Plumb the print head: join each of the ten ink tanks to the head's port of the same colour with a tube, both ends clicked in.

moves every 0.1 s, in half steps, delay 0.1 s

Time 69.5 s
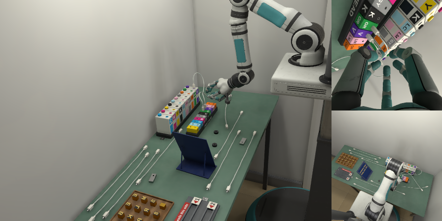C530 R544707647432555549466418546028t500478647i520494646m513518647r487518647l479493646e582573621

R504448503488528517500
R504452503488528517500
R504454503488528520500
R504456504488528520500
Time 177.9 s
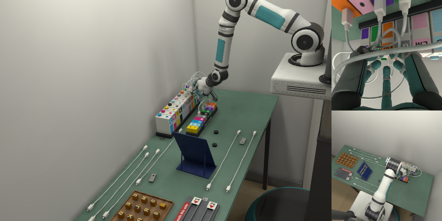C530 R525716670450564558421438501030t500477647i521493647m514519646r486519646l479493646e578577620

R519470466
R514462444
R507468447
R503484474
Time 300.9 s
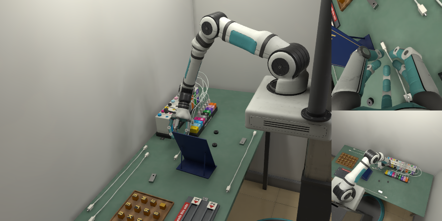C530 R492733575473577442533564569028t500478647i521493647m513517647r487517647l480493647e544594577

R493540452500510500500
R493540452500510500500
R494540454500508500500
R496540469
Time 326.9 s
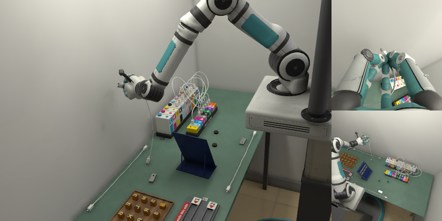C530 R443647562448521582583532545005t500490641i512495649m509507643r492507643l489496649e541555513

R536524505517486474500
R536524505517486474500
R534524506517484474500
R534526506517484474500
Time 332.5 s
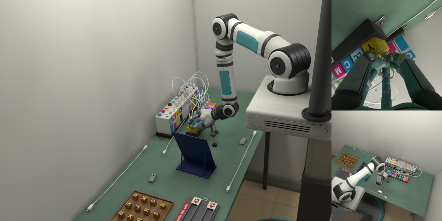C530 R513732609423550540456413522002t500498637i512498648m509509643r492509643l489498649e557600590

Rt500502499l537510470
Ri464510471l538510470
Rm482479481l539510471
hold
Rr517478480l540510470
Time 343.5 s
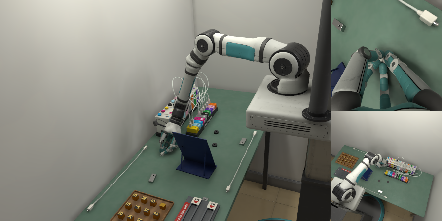C530 R473749576457577453551564558009t500479647i511491653m504499646r488503642l482492649e536611574

Rt500504498i489511494m497503499r504508503l510505495
Rt500509496i480514490m493496495r508503500l518508491
Rt500506497i484512492m495499497r507505501l514507493
R505520487i485512492
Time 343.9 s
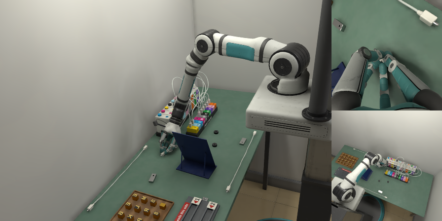C530 R473749576458577452551564558008t500480646i508490652m502497646r488502642l481492649e536611574

R503510488
R503496488
R504480489t500505498l514505492
R506468493t500504498i483511491m493494495r507501499l515505492
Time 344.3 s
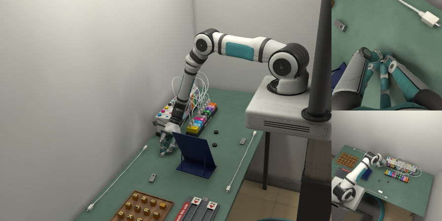C530 R473748574458577452551564558006t500483645i506494651m504500648r488506644l481495649e536610574

R504472498t500504498i484508491m491492493r507498497l517503491
R502488499t500504498i483509490m491490493r508497496l518503491
Rt500505498i481509489m490489492r509496496l519503490
Ri480509488m489488490r509495495l520503489
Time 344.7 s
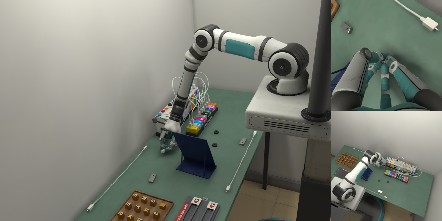C530 R473744574458577452551564558005t500485644i506495651m504501648r489507644l482497648e536606573

Rt500506497i478510486m488487489r509494494l521504488
Rt500507497i476510486m487486489r510493494l522504488
Rt500507496i475511484m486485488r511492493l523505487
Rt500508496i473511483m485483487r511491492l524505486
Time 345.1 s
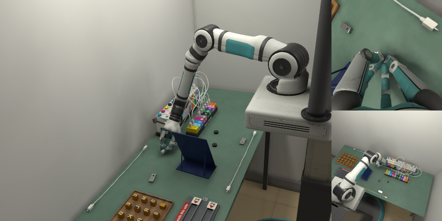C530 R473744574458577452551564558003t500487644i507495651m504501648r490507644l483497648e536606573

Rt500508495m484483486l525505485
Ri472512482r511491491
R504498500
R516498497500486500500m485483486
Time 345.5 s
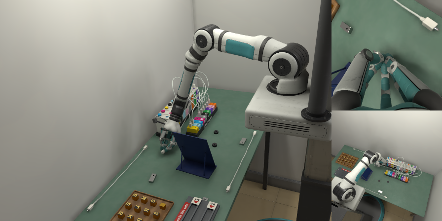C530 R473744574458577452551564558002t500487643i506495651m503500648r490507644l483497648e536606573

R530500493500472500500
R536500492500466500500
R538498491500464500500
R538500491500462500500
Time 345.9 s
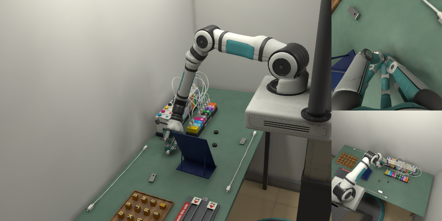C530 R480744572468577445538564567002t500488643i506495651m503500648r490507644l483497648e537607574

R537500489500464500500
R537500489500464500500
R535500490499466498500
R523510493499478498500
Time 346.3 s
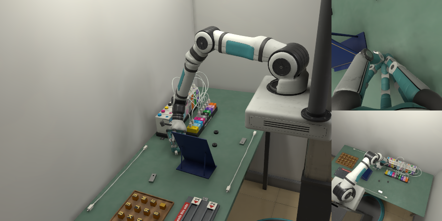C530 R488745570485577438518564575002t500488643i506495651m503500648r490507644l483497648e537608574

R509520496500492500500t500507496i473511483m485484486r511490491l525505485
R502514499t500504498i481509488m490490491r508495494l519503488
Rt500496501i499503495m501506498r501504500l507499495
Rt500490503i514498496m509517498r496511502l497496498
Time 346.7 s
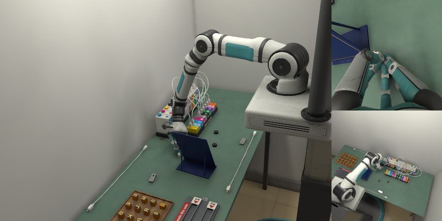C530 R490748569489577437513564576002t500487643i507495651m503500648r490507644l483497648e536611574

R502498499t500490503i519496498m513522500r496512503l495495499
Rt500492502i515496496m511519498r496512503l494495499
Rt500497501i508498499m508512500r496511503l496498500
Ri502499499m506510501r496511503
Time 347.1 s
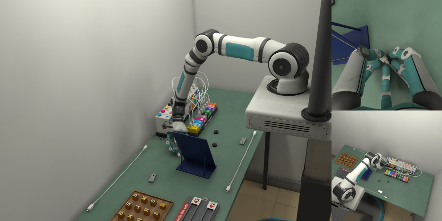C530 R490747569489577437513564576025t500477646i522493647m512515644r488514644l478492646e536611574

R503502501m505509503r496511504
R504492509m505509505r496512505
R505476520r496512505
R508456536m503506504
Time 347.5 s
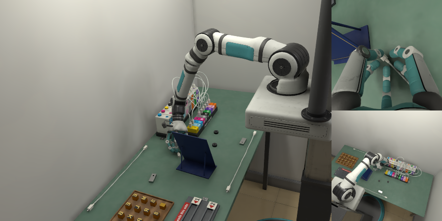C530 R490746571489577437513564576035t500476647i522493646m516522646r486521647l477492646e537610574

R509440551t500502499i499500500m500501500r500500501
R510432557m497495499r503493498l502501500
R511436557m497495498r503492497l501501500
R508460536t500505498i493503497m494491496r506489494l507503497
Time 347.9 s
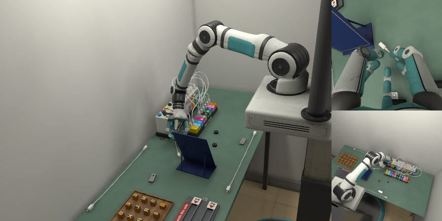C530 R492733582489577437513563576035t500478646i522493646m516523647r485523648l478493646e541603578

R503486512t500500501i499501500m499498499r501497499l501500500
Rt500499500m500499500r500499500
R501498497t500504499i494502498m496495498r503495498l506502498
R502500495500498500500t500499500i502499501m499499501r499501501l499500501
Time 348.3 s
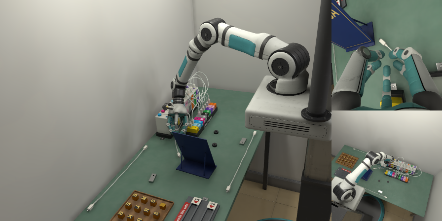C530 R493730585489577437513564576027t500479646i520494646m514518646r488517646l480493646e543601579

R500514478500490500500i502499501
R496532455500480500500r498503502l496499502
R493540444500476500500m501501501
R495542443500476500500
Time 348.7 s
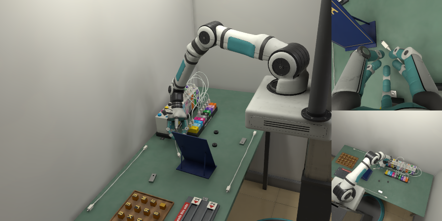C530 R492734578496577436505564577027t500478646i520493646m512517646r487517646l480494646e540603577

R497542444500476500500
R497540446501476502500
R498542463501484502500
R501544484
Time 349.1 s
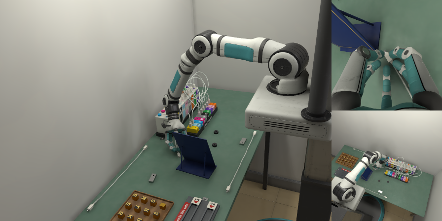C530 R491744567507577437491564577027t500478646i521493646m513517647r487518646l480493647e533611571

R503538496
R505534497m501505502r500505502
R507530492m502510505r498509505
R506528488i499500500m500512506r500512506l501500500
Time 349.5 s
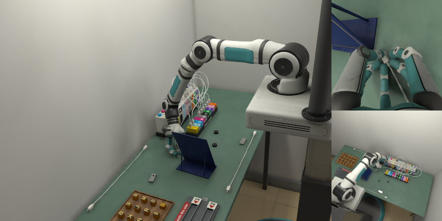C530 R491749567507578438490563577016t500478646i521493646m512506641r487505641l480493647e532617570

Rt500504501i496501500m498509506r502509506l505502500
Rm498508506r504509506
Rt500500501i495502500m498508505r504509505l506503499
Rt500499499i495502500m500512505r501513505l507503499
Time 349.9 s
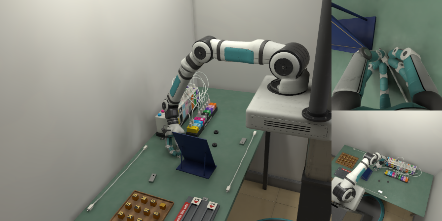C530 R490749567507579438490562578013t500479647i519493647m510503642r488503642l480493648e532617570

Ri494503500l508504499
Ri493504499l508505498
Ri492504498l509506498
Ri492505498l510506497
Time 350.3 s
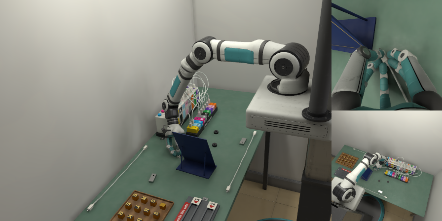C530 R490749567507578438490563577013t500478647i516492649m509503641r488503642l484491649e532618570

Ri491505498l510507497
Ri491506498l507507498
R509524487i490507500r501512505l504506497
R509524487t500505498i489508493m497505502r505506502l512509493
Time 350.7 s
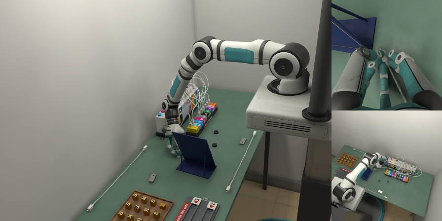C530 R490749567507578438490562577013t500478647i512492650m509504642r488503642l487491650e532617570

Rt500510495i483510486m493499498r509500498l520511487
Rt500514493i477513480m490495494r513495494l526513482
Rm490495494l526513482
R507522488
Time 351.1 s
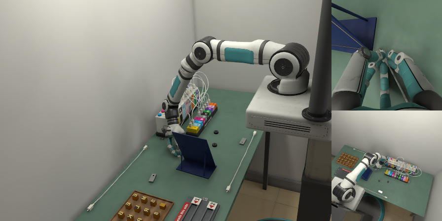C530 R490749567507578438490563577009t500482644i511492649m509503641r490503641l488492649e532618570

R507512488
R507496488
R507472488
R506446493
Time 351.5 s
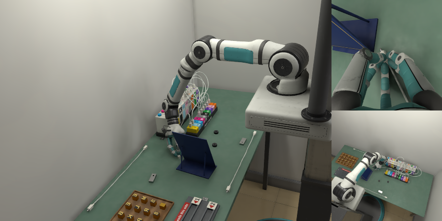C530 R491748566508578437490563577007t500487642i512494649m509506642r491506643l488494649e532616570

R503432501
R504436503
R503460501
R502486499
